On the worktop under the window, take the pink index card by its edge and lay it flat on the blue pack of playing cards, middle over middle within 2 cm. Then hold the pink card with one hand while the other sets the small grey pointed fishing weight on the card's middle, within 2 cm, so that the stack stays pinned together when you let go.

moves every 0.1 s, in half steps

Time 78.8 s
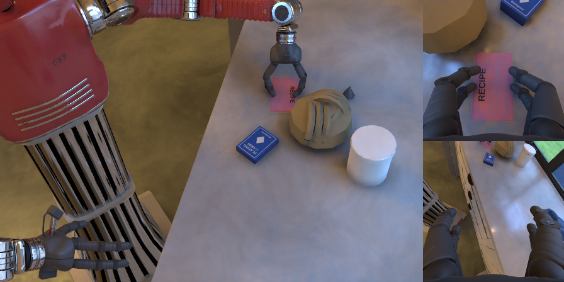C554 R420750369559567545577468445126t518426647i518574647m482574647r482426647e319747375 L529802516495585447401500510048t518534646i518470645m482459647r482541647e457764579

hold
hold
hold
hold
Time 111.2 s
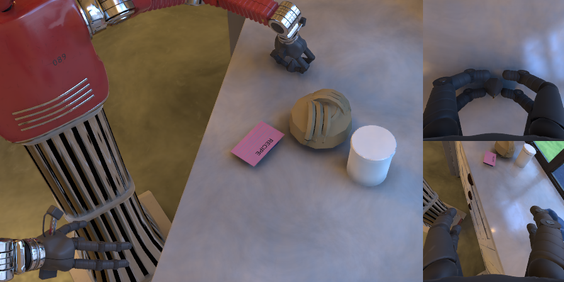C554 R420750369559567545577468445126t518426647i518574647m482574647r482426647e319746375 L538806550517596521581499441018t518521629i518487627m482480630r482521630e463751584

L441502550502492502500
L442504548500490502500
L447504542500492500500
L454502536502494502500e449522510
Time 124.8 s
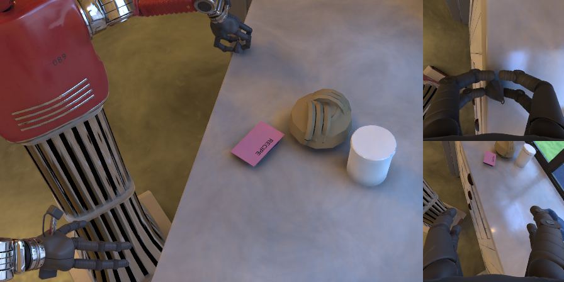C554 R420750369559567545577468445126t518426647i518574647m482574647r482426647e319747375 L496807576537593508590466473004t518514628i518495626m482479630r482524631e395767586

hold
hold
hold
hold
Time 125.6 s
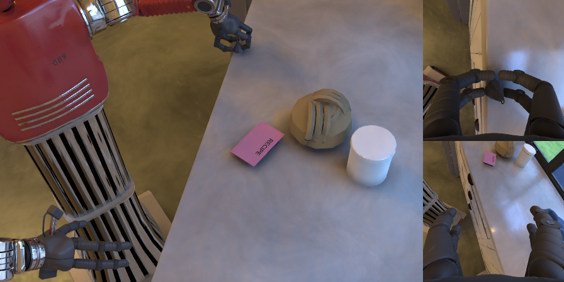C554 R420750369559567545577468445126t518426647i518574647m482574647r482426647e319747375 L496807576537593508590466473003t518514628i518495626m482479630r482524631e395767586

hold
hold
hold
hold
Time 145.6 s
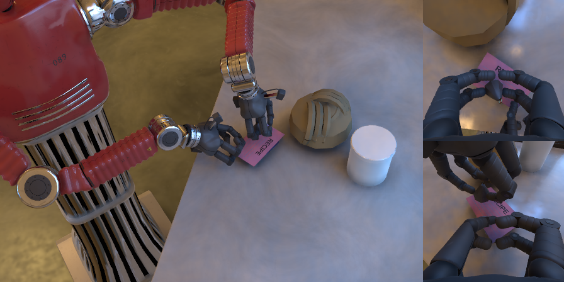C554 R494795464580556523528500404000t500500647i518511608m482511608r482489608e373763416 L511792474527596495484499401003t518514628i518495626m482479631r482523631e493733559

hold
hold
hold
hold
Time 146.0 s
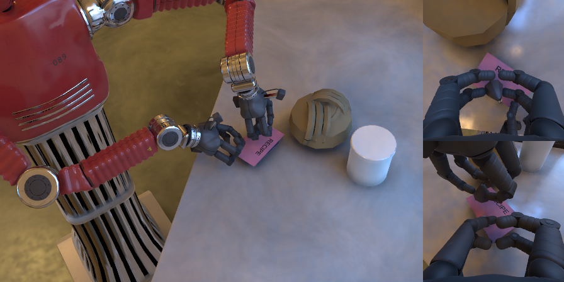C554 R494795464580556523528500404000t500500647i518511608m482511608r482489608e373763416 L511792474527596495484499401003t518514628i518495626m482479631r482523631e493733559

hold
hold
hold
hold
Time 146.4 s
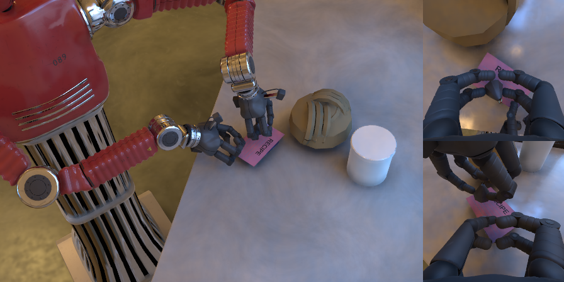C554 R494795464580556523528500404000t500500647i518511608m482511608r482489608e373763416 L511792474527596495484499401003t518514628i518495626m482479631r482523631e493733559

hold
hold
hold
hold
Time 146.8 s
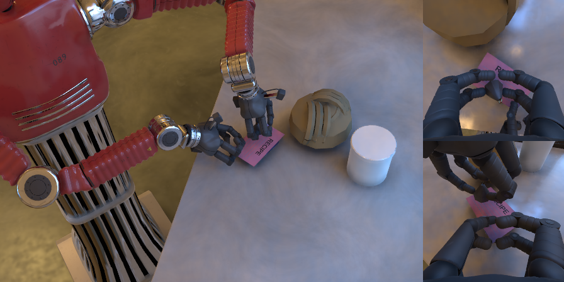C554 R494795464580556523528500404000t500500647i518511608m482511608r482489608e373763416 L511792474527596495484499401003t518514628i518495626m482479631r482523631e493733559

hold
hold
hold
hold
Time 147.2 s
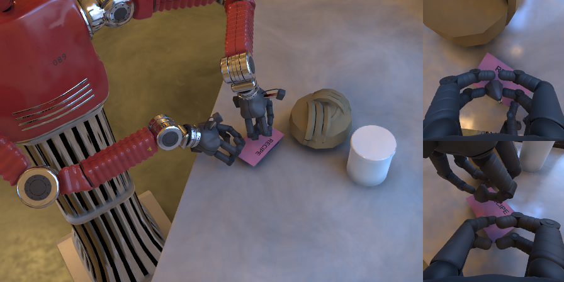C554 R494795464580556523528500404000t500500647i518511608m482511608r482489608e373763416 L511792474527596495484499401003t518514628i518495626m482479631r482523631e493733559

hold
hold
R500500500
R500510502
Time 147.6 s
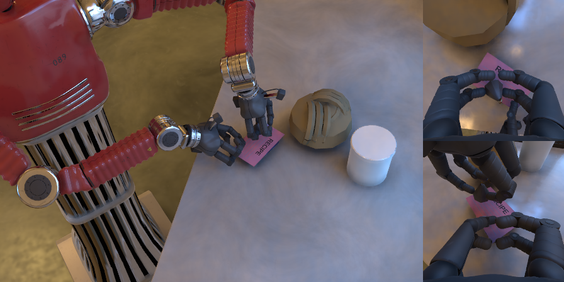C554 R494795464580556523528500404000t500500647i518511608m482511608r482489608e373763416 L511792474527596495484499401003t518514628i518495626m482479631r482523631e493733559

R501518504
R501518504
R500512502
R500508502
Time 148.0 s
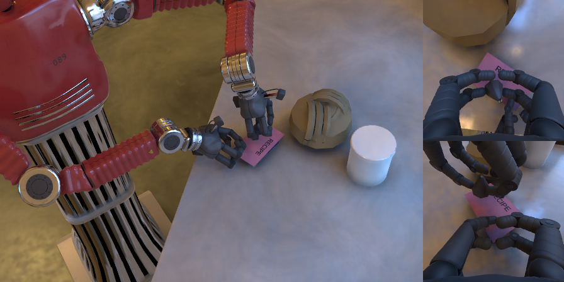C554 R495799465580556523528500404000t500500647i518511608m482511608r482489608e373765418 L511792474527596495484499401003t518514628i518495626m482479631r482523631e493733559

hold
R498504500
Rt499499501
hold
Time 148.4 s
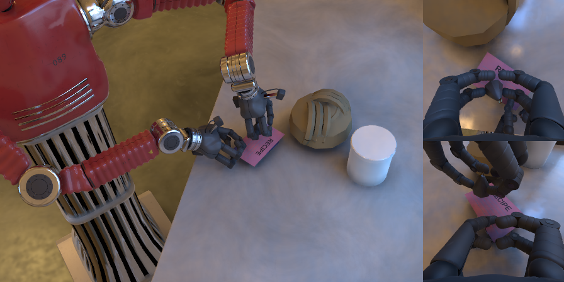C554 R495799465580556523528500404000t501501646i518511608m482511608r482489608e373765418 L511792474527596495484499401003t518514628i518495626m482479631r482523631e493733559

Rt499498501 L500496500
hold
hold
Rt498497501
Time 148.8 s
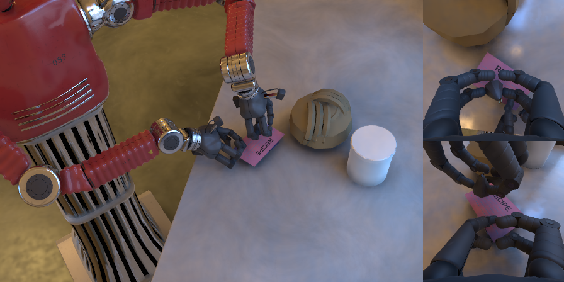C554 R495799465580555523528500404000t501501647i518511608m482511608r482489608e373765418 L511792474527596495484499401003t518514628i518495626m482479631r482523631e493733559

hold
hold
Rt498497501
R500504500t498497500
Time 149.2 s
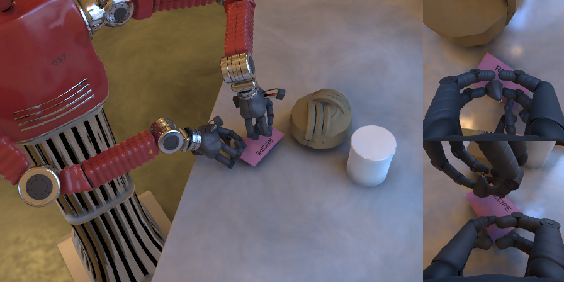C554 R495799465580555523528500404000t500501647i518511608m482511608r482489608e373765418 L511792474527596495484499401003t518514628i518495626m482479631r482523631e493733559

R500502500t498496500
hold
Rt498499500
R498502498t499496501
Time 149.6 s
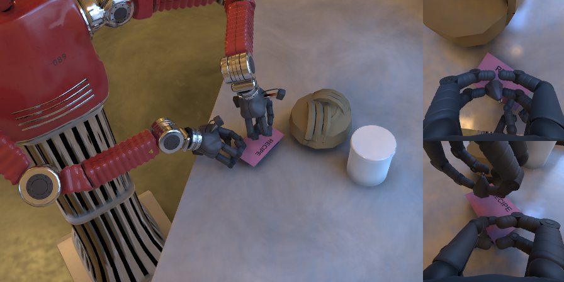C554 R495799465580556523528500404000t500501646i518511608m482511608r482489608e373765418 L511792474527596495484499401003t518514628i518495626m482479631r482523631e493733559

Rt499498501
Rt499497501
Rt499496500
hold
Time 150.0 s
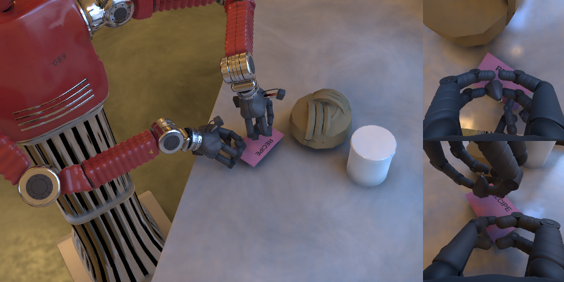C554 R495799465580556523528500404000t500500646i518511608m482511608r482489608e373765418 L511792474527596495484499401003t518514628i518495626m482479631r482523631e493733559

Rt499494501
Rt499494502
R498502500t499492502
Rt499491502
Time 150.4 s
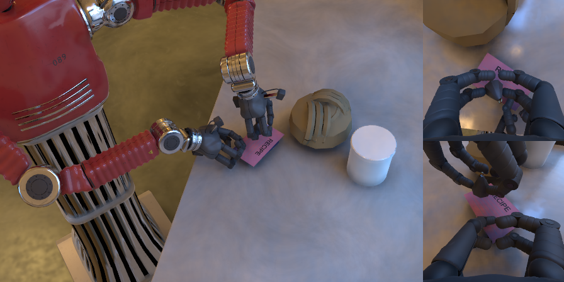C554 R495799465580556523528500404000t500497646i518511608m482511608r482489608e373765418 L511792474527596495484500401003t518514628i518495626m482479631r482523631e493733559

hold
Rt499492502
Rt499492502
Rt499492502
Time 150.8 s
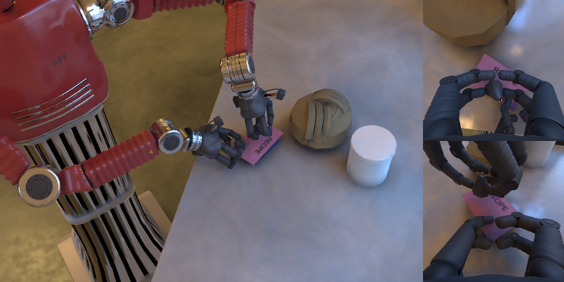C554 R495799465580555523528500404003t500493647i518511608m482511608r482489608e373765418 L511792474527596495484500401003t518514628i518495626m482479631r482523631e493733559

hold
hold
hold
R500502502
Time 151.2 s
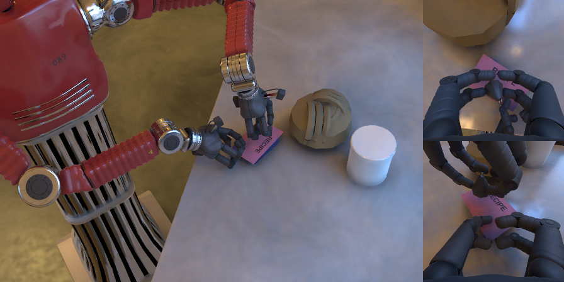C554 R495799465580555523528500404005t500491647i518511608m482511608r482489608e373765418 L511792474527596495484499401003t518514628i518495626m482479631r482523631e493733559

Rt499496501 L500500498
Rt499497501 L498510487
L497522475502500500500
Rt499498501 L499526475
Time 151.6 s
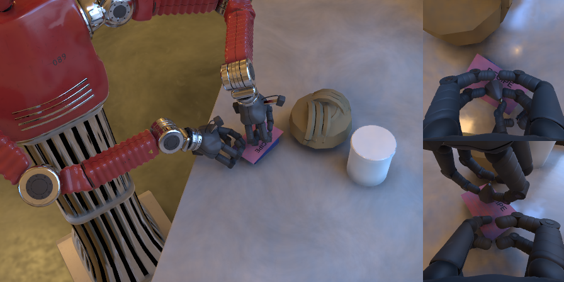C554 R495799465580556523528500404005t500490647i518511608m482511608r482489608e373765418 L511795470527596496484500401003t518514628i518495626m482479631r482523631e493740555

Rt499499501 L500524482
L498518491
Rt499500500 L498512498i500499500m500511495
Lt500504501i500493502m500506497r500493497
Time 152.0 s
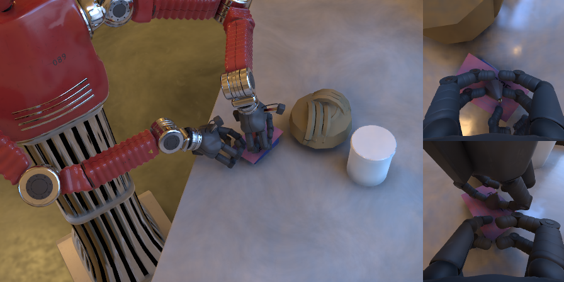C554 R495799465580556523528500404004t500491648i518511608m482511608r482489608e373765418 L511799468527596496484500401004t518514628i518495626m482479631r482523631e492745552

Rt499500500 Lt500509503i500484504m500499499r500500499
Lt500512504i500480505m500494500r500504500
L500500500t500509503i500484503m500494500r500506500
Lt500505501m500495500
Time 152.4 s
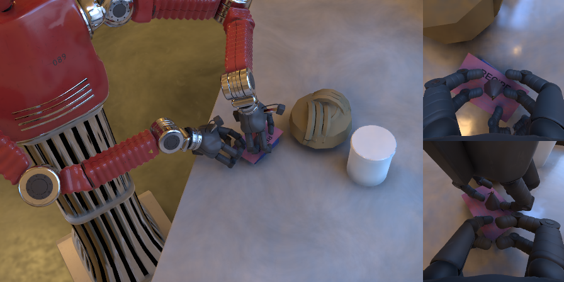C554 R495799465580555524528500404003t500492648i518511608m482511608r482489608e373765418 L511800468527596496484500401036t518527632i518475631m482473631r482526630e492745552

Lm500498500r500502500
L500498502t500500499
Lt500500499
hold
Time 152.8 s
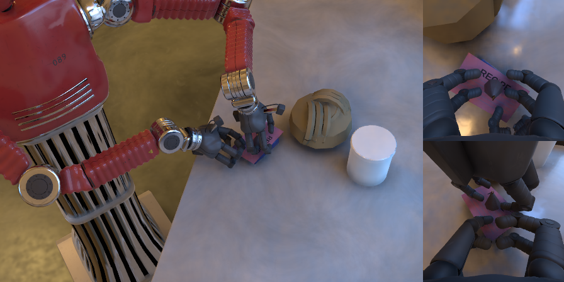C554 R495799465580555524528500404003t500492648i518511608m482511608r482489608e373765418 L511800468527596496484500401039t518527631i518473631m482472631r482528630e492745552

L500494500
L502482502
L500466508
L501452516
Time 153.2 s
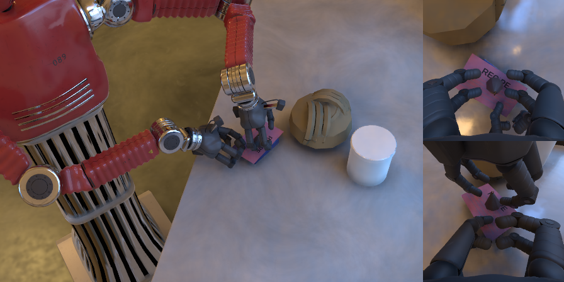C554 R495799465580555524528500404003t500492648i518511608m482511608r482489608e373765418 L511795469527596496484500401039t518527630i518473631m482472631r482528630e493743553

L503446525
L505456527
L504472523500500500500
L502484513
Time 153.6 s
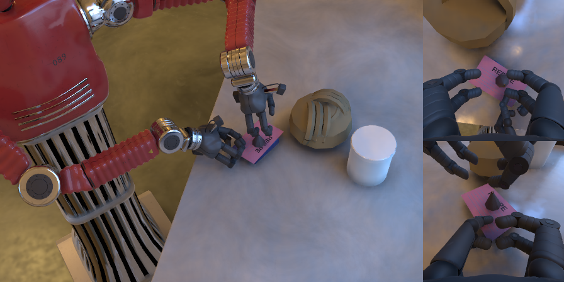C554 R495799465580555524528500404003t500492648i518511608m482511608r482489608e373765418 L512787474527596496484500401039t518527630i518473631m482472631r482528630e494730558

Rt498499500 L501494504
hold
hold
hold
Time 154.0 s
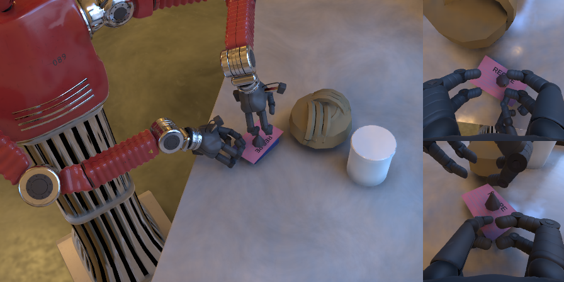C554 R495798465580555524528500404003t500492648i518511608m482511608r482489608e373765418 L512787474527596496484500401039t518527630i518473631m482472631r482528630e494729559

R498502498 L501496504e497504504
R493490496 L501486515t500504500i500496500m500496500r500504500e495490513
R485476495t499498500 L501476525t500507504i500493504m500493504r500507504e489492522
R475460493t500502500 L504466533t500510509i500490509m500490509r500510509
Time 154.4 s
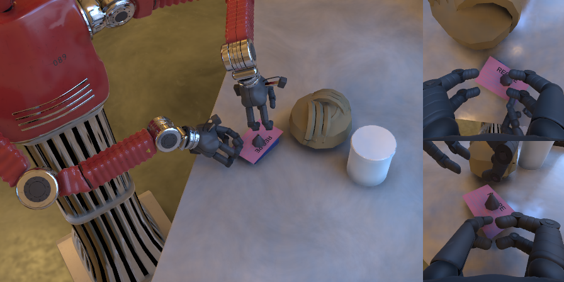C554 R493795464580556523528500404003t499492648i518511608m482511608r482489608e372765416 L512783478527596496484500401049t518533633i518468633m482467633r482533633e493728562

R465452491500498500500t500505500 L504460540t500511512i500489512m500489512r500511512
R460448488t501506500 L508458544t500508511i500493510m500493510r500507510
R452444486e472490458 L506464540t500504506i500496506m500496506r500504506
R446440483t501503499e470488455 L504470531t500502502
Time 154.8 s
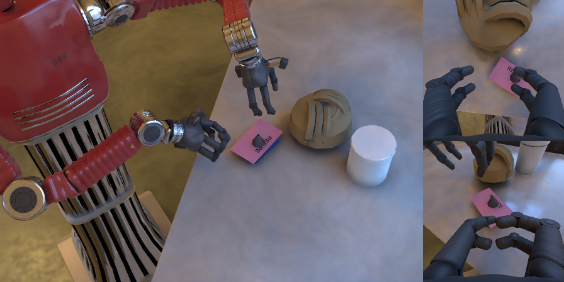C554 R483784461579556524529500404000t500498648i518511608m482511608r482489608e367763408 L514776487527596495484500401069t518542646i518457645m482457645r482543645e486738568

R452450484t500502499e474492464 L500482518t500502501
R467466491e482494476 L499492506t500500499
R484482497 Lt500499499
Lt500499499
